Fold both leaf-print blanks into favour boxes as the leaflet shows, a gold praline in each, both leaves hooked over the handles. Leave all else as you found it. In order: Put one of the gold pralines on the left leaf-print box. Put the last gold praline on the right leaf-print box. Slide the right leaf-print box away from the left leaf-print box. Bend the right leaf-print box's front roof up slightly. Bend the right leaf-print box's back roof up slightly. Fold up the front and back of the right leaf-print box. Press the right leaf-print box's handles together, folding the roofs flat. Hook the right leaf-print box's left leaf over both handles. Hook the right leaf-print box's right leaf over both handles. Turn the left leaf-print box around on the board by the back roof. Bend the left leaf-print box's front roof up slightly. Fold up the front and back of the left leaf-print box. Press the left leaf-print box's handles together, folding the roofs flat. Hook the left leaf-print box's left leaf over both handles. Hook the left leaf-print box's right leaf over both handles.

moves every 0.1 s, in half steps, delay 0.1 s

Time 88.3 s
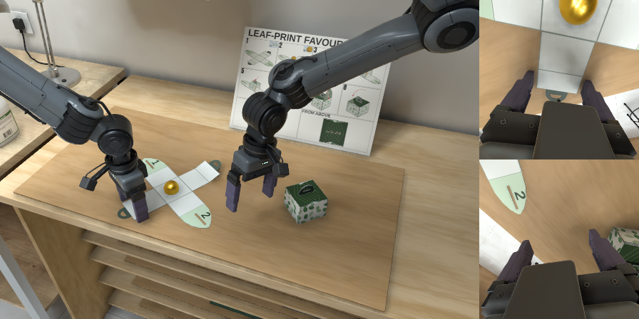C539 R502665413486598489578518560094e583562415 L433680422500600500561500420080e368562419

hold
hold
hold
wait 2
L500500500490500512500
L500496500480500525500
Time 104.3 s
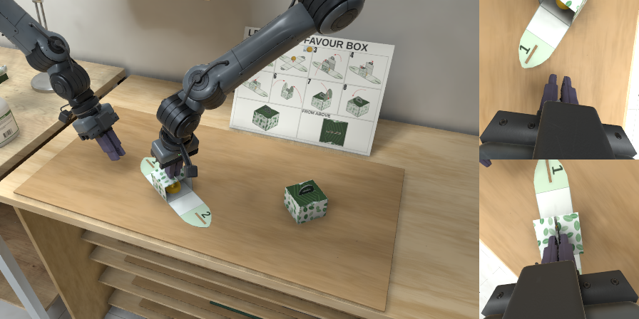C539 R456665438475591533580500560007e541564442 L419667457536591481447504415010e353540463

R501500496527500523500e511516476 L510516536496528501500
R501498498527500521500e528540433 L517520541494528498500
R505498497527500521500e528548414 L523522542493526496500
R505498497529500521500e515542417 L526526545491524495500
R504496499530500519500e502534423 L527528550491524495500
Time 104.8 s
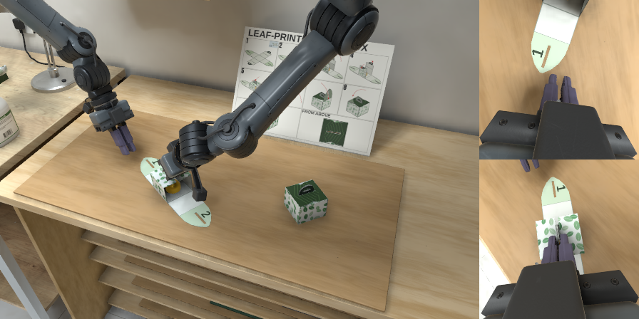C539 R456665437460576552580501560007e545570431 L423672467532589469429501430010e362546469

R505494497528500519497e497526434 L527524548491524495500
R502496499517500512500 L517514528495514496500
R500500500507500504500
hold
L499500502500500500500
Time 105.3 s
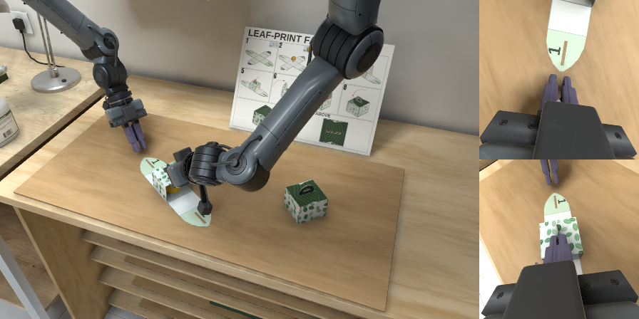C539 R456664437452561563580500561002e545576418 L427676475530587460420500440010e375553477

hold
hold
hold
hold
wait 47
R503500497507500506500e501508475 L501504498
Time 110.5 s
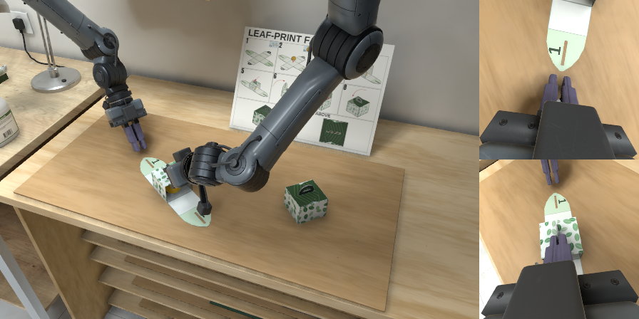C539 R456664437452561563580500561002e545576418 L427676475530587460420500440010e375553477

R505498491514502510500e500514452 L501508496
R507498485517500512500e498516445 L502510492
R503496489515500511500e494512450 L502508492
R504498495510500507500e497506470 L508504486
R502500499502500501500 L518500476
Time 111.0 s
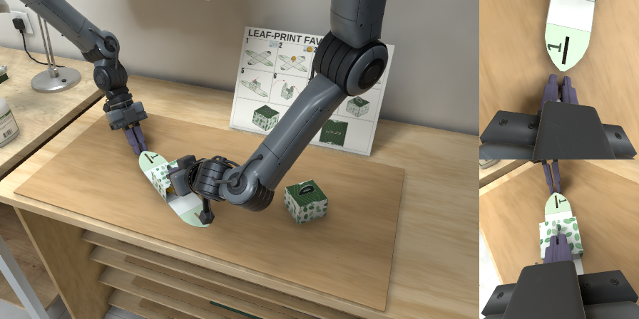C539 R458663435447549569580500560002e544579407 L428678474530587460420500440010e376554476

R499502504493500496500e512498502 L517490480
R496502507488500492500e520496504 L510476488
R493502510485500487500e522496503 L508460488
R490504512485500487500e518498501 L512450481
R494502507490500493500e510498501 L518444474
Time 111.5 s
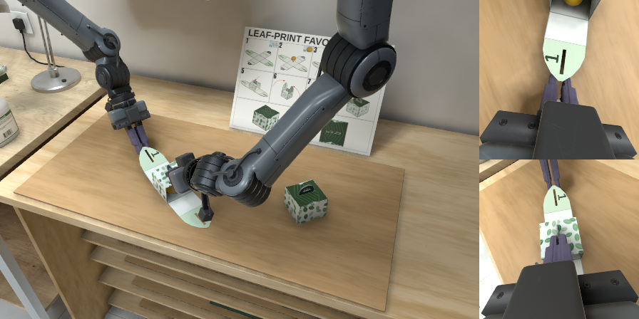C539 R457663436450557565580500560002e548578407 L431673470530587460420500440010e372552475

L525444466500500500503
L532450457
L535456452498500499500
L541464448495500496500
L544474444493500496500
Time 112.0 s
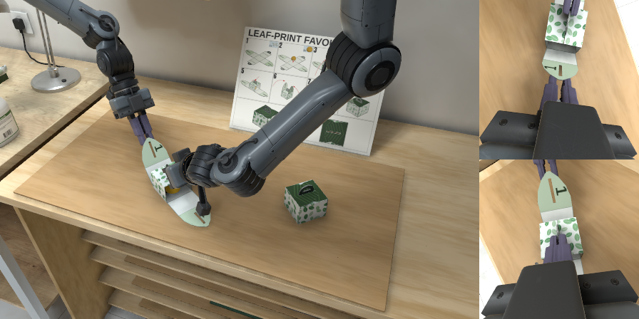C539 R456663437452561563580500560002e549578407 L440657458531586460420500440013e365547473

L543486440493500496500
L542494444493500494500
L535504452493500494500
L527510464
L517508478
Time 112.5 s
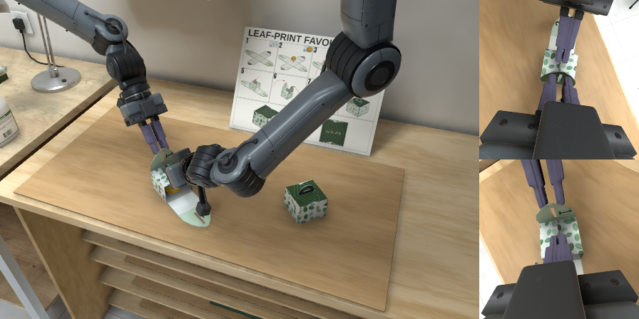C539 R456663437452561563580500560002e549578407 L451655444534582455420500439013e368552470

L507504490
L501502498498500499500
hold
hold
L500500500
